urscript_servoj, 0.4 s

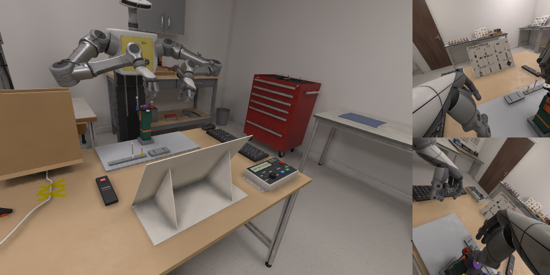R joints 51 46 -52 134 39 -93 62, 562 -98 283, 1 -3 -100, 94 34 0, 22, tips 15 31 134, 26 70 135, 7 70 135, -11 44 69. L joints 54 55 -68 128 32 -64 99, 596 80 245, 0 -41 -91, -100 0 0, 20, tips 15 -25 122, 17 -76 124, 7 -47 80, -11 -43 71. Torso joints 719. Base. Camera 1585 -525 557, -70 58 -42, 60 80 10
servoj([0.8938, 0.7965, -0.9111, 2.3367, 0.6816, -1.6200, 1.0885]) # right
rq_move(200) # right
set_thumb([0.015, 0.031, 0.134]) # right
set_index([0.026, 0.070, 0.135]) # right
set_middle([0.007, 0.070, 0.135]) # right
set_ring([-0.011, 0.044, 0.069]) # right
servoj([0.9465, 0.9643, -1.1842, 2.2305, 0.5525, -1.1228, 1.7306]) # left
rq_move(205) # left
set_thumb([0.015, -0.025, 0.122]) # left
set_index([0.017, -0.076, 0.124]) # left
set_middle([0.007, -0.047, 0.080]) # left
set_ring([-0.011, -0.043, 0.071]) # left
set_torso([0.719])
set_base([0.000, 0.000, 0.0000])

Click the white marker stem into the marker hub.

servoj([0.8910, 0.9078, -0.7974, 2.2331, 0.8141, -1.5021, 0.9369]) # right
rq_move(201) # right
set_thumb([0.016, 0.031, 0.134]) # right
set_ring([-0.011, 0.044, 0.071]) # right
rq_move(204) # left
set_thumb([0.016, -0.024, 0.122]) # left
set_index([0.017, -0.077, 0.123]) # left
set_middle([0.007, -0.047, 0.079]) # left
set_ring([-0.010, -0.044, 0.071]) # left
set_base([0.000, 0.000, -0.0001])
